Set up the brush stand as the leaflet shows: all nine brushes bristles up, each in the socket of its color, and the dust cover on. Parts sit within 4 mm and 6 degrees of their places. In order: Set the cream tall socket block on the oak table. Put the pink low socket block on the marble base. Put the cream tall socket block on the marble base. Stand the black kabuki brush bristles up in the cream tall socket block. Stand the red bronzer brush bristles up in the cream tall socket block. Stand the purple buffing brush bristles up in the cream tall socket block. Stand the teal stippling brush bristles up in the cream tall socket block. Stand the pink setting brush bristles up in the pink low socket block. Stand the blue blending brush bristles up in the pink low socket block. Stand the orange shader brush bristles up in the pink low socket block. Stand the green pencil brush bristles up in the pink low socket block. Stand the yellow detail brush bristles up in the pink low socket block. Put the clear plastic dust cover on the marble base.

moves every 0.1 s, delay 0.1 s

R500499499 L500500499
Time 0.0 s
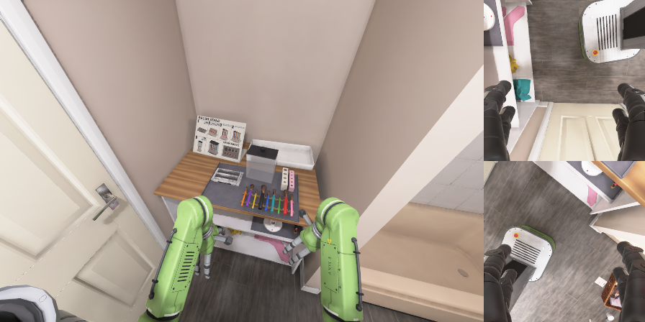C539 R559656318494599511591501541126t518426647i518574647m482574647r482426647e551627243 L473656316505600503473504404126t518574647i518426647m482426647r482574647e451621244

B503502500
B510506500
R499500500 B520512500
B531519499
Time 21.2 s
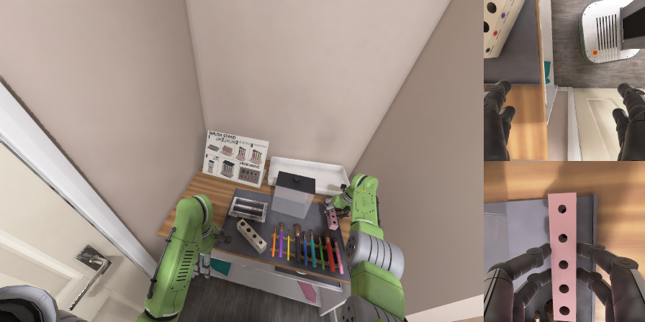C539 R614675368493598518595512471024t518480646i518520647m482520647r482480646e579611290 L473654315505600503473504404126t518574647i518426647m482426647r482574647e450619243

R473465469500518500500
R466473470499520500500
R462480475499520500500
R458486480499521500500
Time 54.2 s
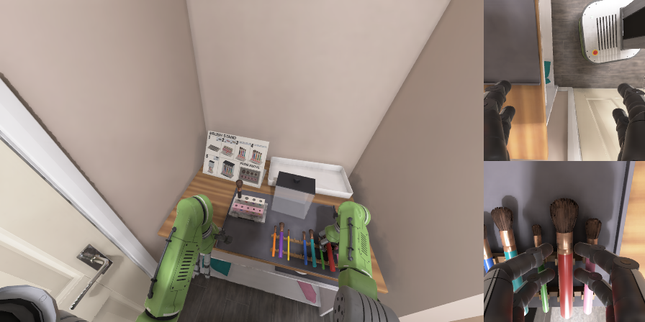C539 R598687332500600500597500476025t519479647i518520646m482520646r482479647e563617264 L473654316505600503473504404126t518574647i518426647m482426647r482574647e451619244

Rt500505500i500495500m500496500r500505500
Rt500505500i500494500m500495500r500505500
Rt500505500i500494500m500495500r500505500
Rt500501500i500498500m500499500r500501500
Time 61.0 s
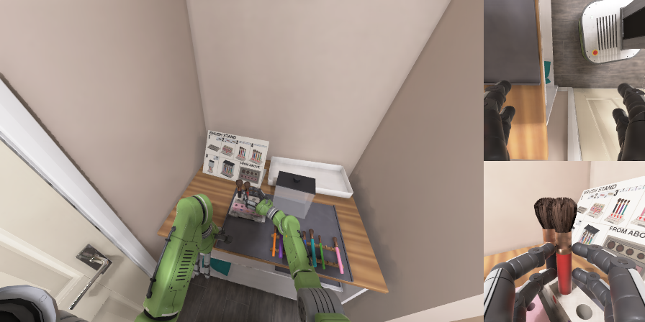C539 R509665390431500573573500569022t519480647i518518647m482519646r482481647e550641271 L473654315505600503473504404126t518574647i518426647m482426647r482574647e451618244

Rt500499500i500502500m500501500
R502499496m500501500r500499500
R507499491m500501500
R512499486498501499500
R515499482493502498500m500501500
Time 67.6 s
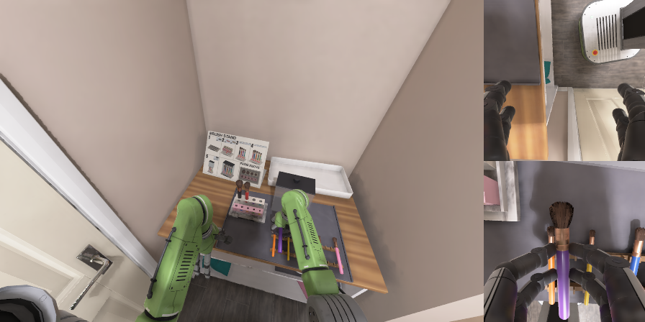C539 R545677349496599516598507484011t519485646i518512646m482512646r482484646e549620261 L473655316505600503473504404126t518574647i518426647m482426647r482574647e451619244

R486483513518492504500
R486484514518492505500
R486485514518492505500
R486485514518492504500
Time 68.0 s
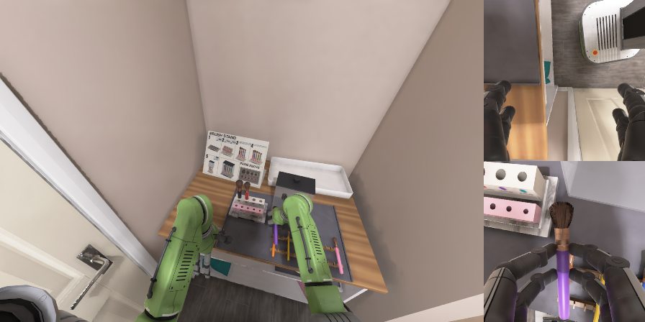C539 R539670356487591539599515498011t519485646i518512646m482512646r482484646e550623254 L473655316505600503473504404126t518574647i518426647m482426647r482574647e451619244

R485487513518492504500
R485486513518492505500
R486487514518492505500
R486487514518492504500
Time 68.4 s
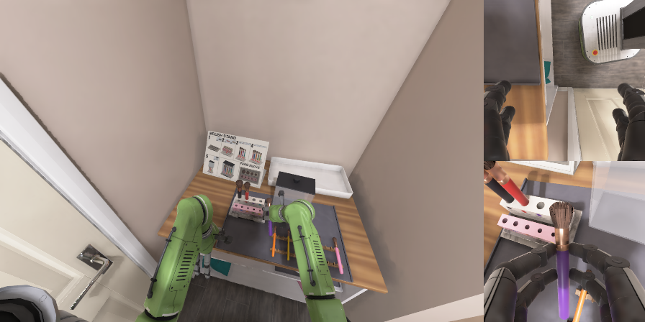C539 R533664362476578558597519514011t519485646i518512646m482512646r482484646e550627249 L473655316505600503473504404126t518574647i518426647m482426647r482574647e451619244

R487487514518492504500
R487487514518492505500
R488488514518492505500
R488489514518492505500
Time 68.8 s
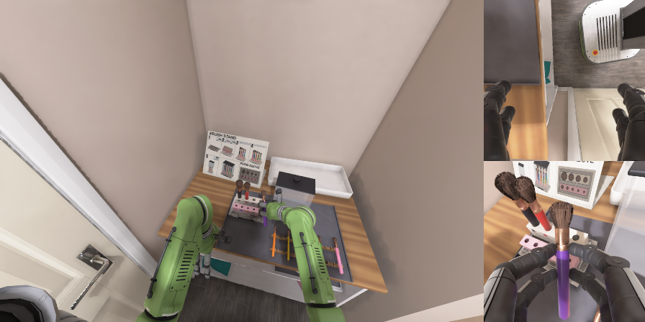C539 R527659369465560572593519530011t519485646i518512646m482512646r482484646e550631247 L473655316505600503473504404126t518574647i518426647m482426647r482574647e451619244

R489490515518492505500
R489491515518492504500
R490491515518492504500
R492492515518492504500
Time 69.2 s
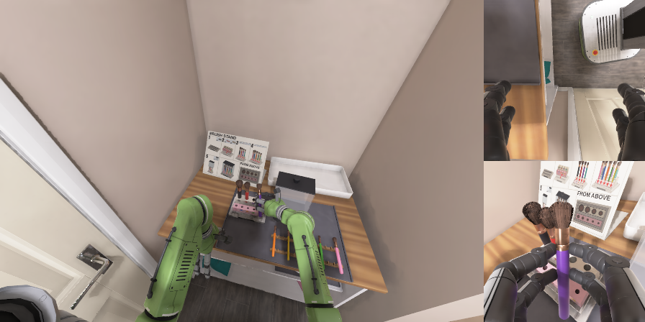C539 R522654376453539579588515545011t519485646i518512646m482512646r482484646e550636250 L473655316505600503473504404126t518574647i518426647m482426647r482574647e451619244

R494493516518491504500
R495495516518491504500
R496496516517492504500
R497498515516492504500
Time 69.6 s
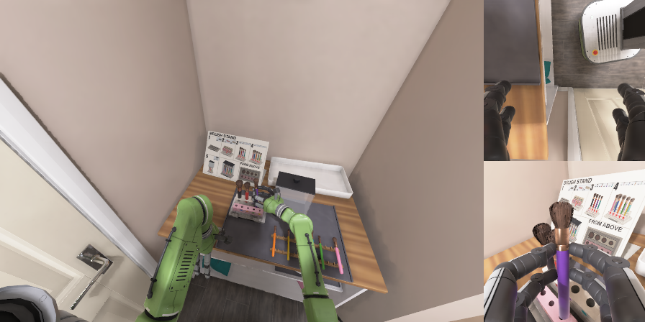C539 R519652383442516580581507558011t519485646i518512646m482512646r482484646e551641257 L473655316505600503473504404126t518574647i518426647m482426647r482574647e451619244

R498500513514494503500
R499504509509496502500i500478489r500517493
R499504504504498501500
R499501501
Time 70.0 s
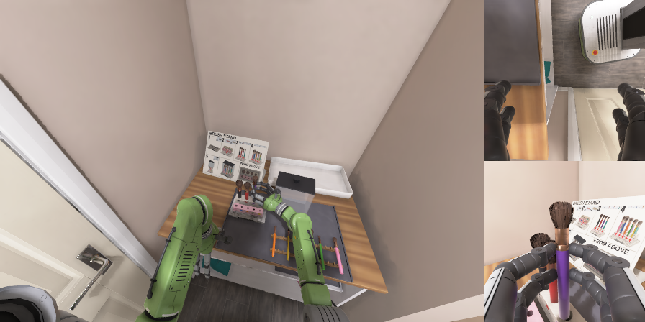C539 R518652388435501576576500565011t519485646i518512646m482512646r482484646e552642264 L473655315505600503473504404126t518574647i518426647m482426647r482574647e451619243

hold
hold
hold
R501501500501500500500
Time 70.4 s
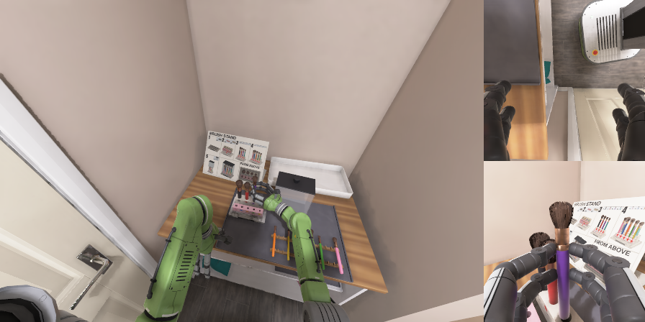C539 R518652388435500576576500565011t519485646i518512646m482512646r482484646e552642264 L473655315505600503473504404126t518574647i518426647m482426647r482574647e451619244

R501502501
R501503500
R501502499
R500503499
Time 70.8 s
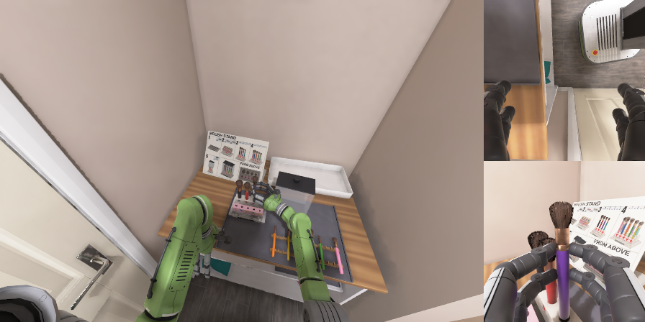C539 R518653389435500576576500565011t519485646i518512646m482512646r482484646e552642265 L473655315505600503473504404126t518574647i518426647m482426647r482574647e451619244

R500505499
R500509499
R500513499
R500517499
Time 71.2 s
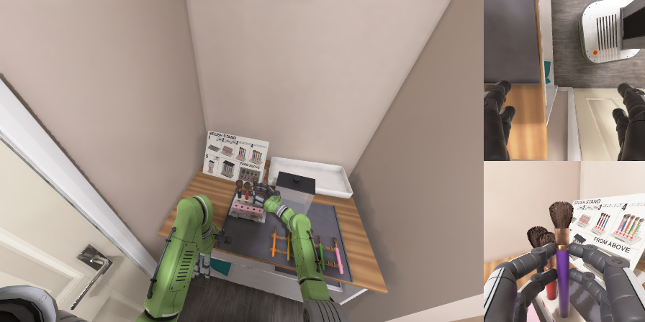C539 R518656389435500576576500565011t519485646i518512646m482512646r482484646e552643266 L473655315505600503473504404126t518574647i518426647m482426647r482574647e451619244

R500518499
R500517499
R500514499
R500510499
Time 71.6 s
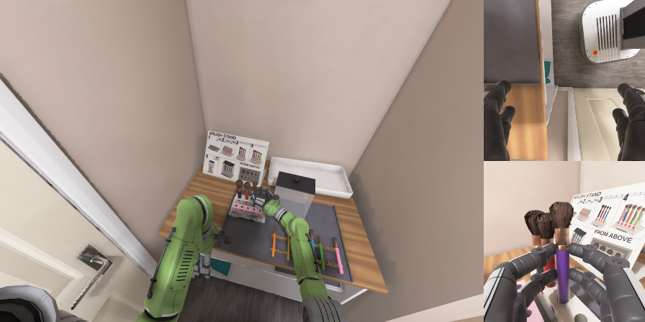C539 R518664389435499576576500565011t519485646i518512646m482512646r482484646e552644267 L473655315505600503473504404126t518574647i518426647m482426647r482574647e451619244

R500507499
hold
hold
hold
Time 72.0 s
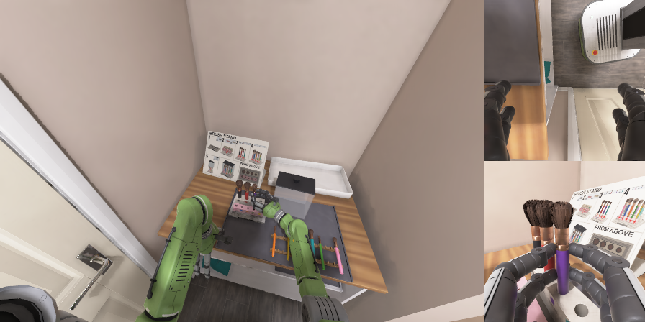C539 R518666389435500576576500565011t519485646i518512646m482512646r482484646e553644268 L473655315505600503473504404126t518574647i518426647m482426647r482574647e451619244

Rt500507498i500488495m500490496r500509497
Rt500501500i500499500m500499500r500501500
Rt500499500i500501500m500501500r500499500
Rt500499500i500502500m500502500r500499500
Rt500498499i500502499m500502499r500498499
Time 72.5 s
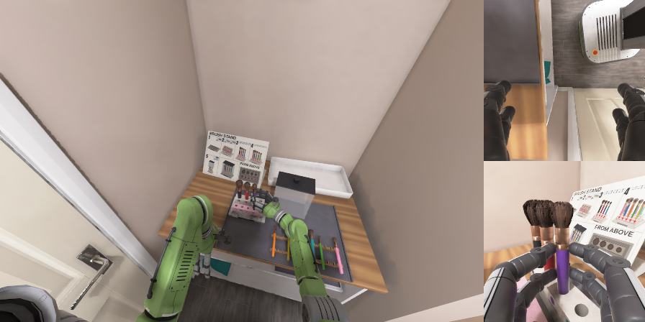C539 R518666389435500576576500565015t519483647i518514647m482513647r482482646e553644268 L473655316505600503473504404126t518574647i518426647m482426647r482574647e451619244

Rt500498500m500502500r500498500
Ri500502500r500498500
Ri500503500m500504500
R502499496i500504500r500500501
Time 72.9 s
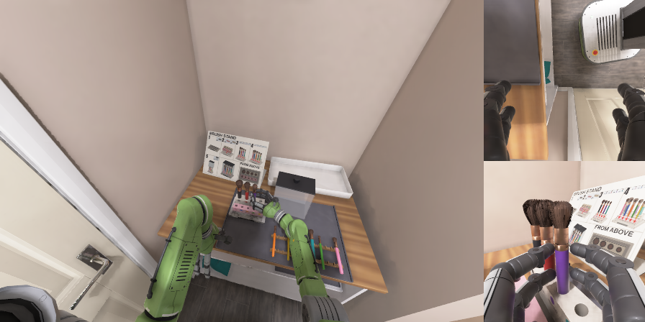C539 R518666389435500576576500565019t519481647i518516646m482515646r482481646e552644267 L473655315505600503473504404126t518574647i518426647m482426647r482574647e451619244

R507499491i500503500m500503500
R507498487496501500500
R503496486491502499500
R501495487486504498500
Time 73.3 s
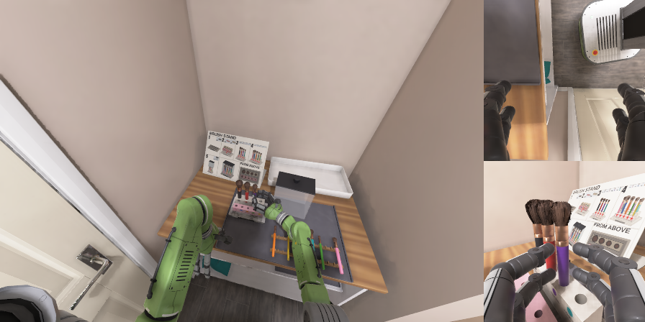C539 R520666385436505577577503564022t519481647i518518646m482518646r482481647e552644262 L473655315505600503473504404126t518574647i518426647m482426647r482574647e451619243

R502496487483506497500
R505497488481507497500
R509499488481507497500
R513500487481506497500
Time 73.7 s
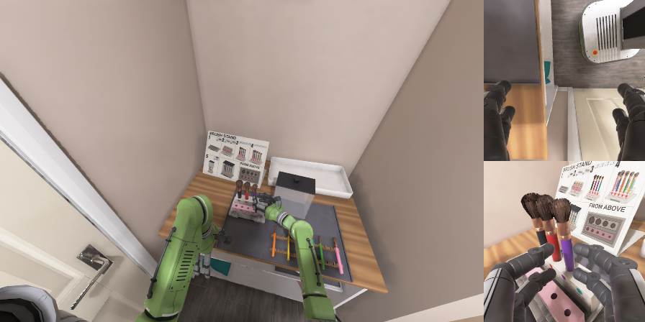C539 R523666380444527578583515554022t519481647i518518646m482518646r482481647e551641255 L473655316505600503473504404126t518574647i518426647m482426647r482574647e451619244

R516503486481507496500
R520504486481507496500
R523505485481507496500
R526505484480507495500
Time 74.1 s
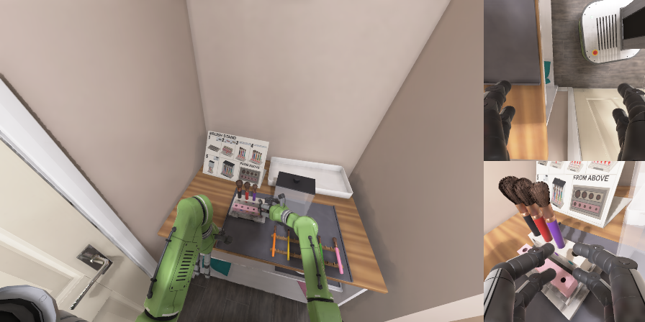C539 R532669373455553572589524539022t519481647i518518646m482518646r482481647e551636252 L473655316505600503473504404126t518574647i518426647m482426647r482574647e451619244

R528506483480508495500
R530507483481508495500
R531508482481507495500
R533508481481507494500
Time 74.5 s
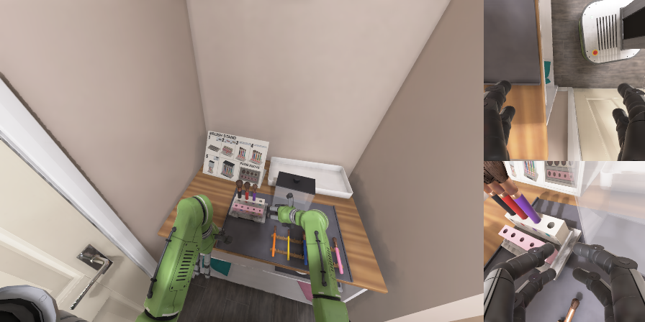C539 R544672367465571561594526524022t519481647i518518646m482518646r482481647e552631253 L473655316505600503473504404126t518574647i518426647m482426647r482574647e451619244

R534508479481508494500
R535508478482508494500
R535508477482508493500
R535508476481508493500
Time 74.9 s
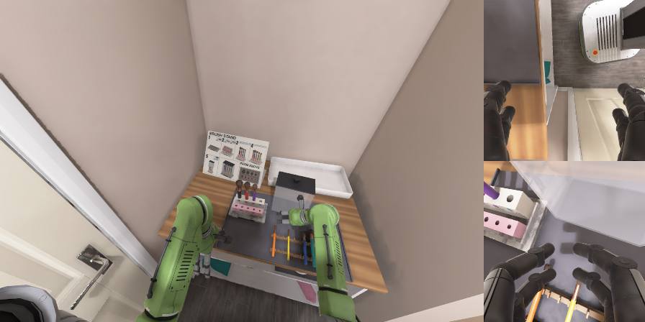C539 R558676358478587544597522506022t519481647i518518646m482518646r482481647e554627255 L473655316505600503473504404126t518574647i518426647m482426647r482574647e451619244

R534507476481508493500
R532506476482508494500
R531506475482509494500
R528505474482509493500
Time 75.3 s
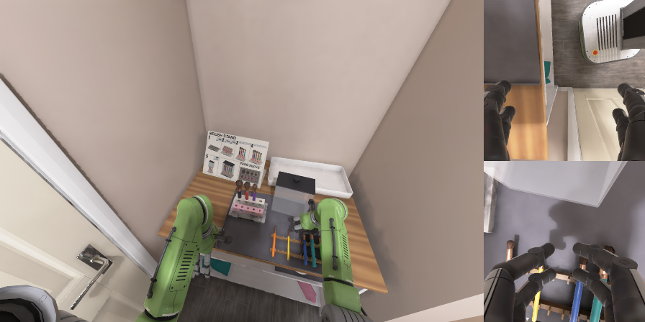C539 R573679347490597523599513489022t519481647i518518646m482518646r482481647e556623259 L473655316505600503473504404126t518574647i518426647m482426647r482574647e451619244

R524504474483508493500
R518505477485507494500
R512505483489505496500
R505505489493503498500
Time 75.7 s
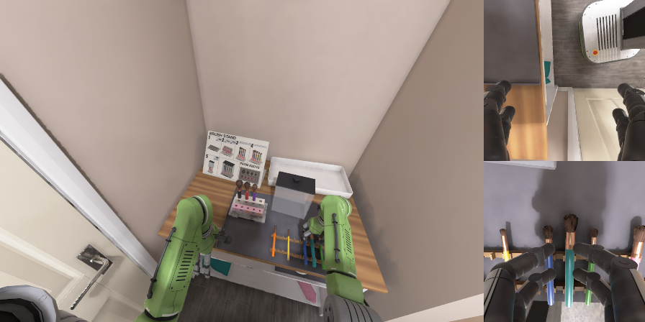C539 R581681337499600503597501478022t519481647i518518646m482518646r482481647e558620262 L473655316505600503473504404126t518574647i518426647m482426647r482574647e451619244

hold
R499500498
hold
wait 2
R500505499
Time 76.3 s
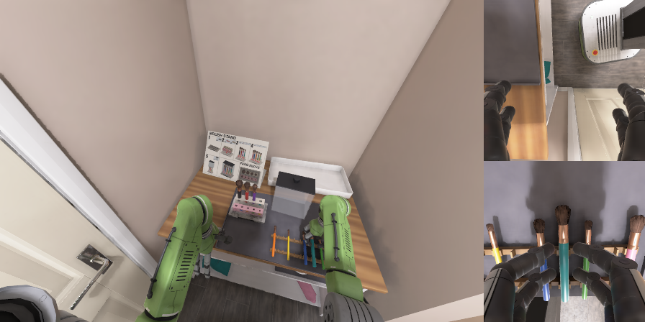C539 R581682336500600500597500477022t519481647i518518646m482518646r482481647e558620263 L473655316505600503473504404126t518574647i518426647m482426647r482574647e451619244

R500510499
R500512499e500508500
R500510500e500507500
R500509499e500505500
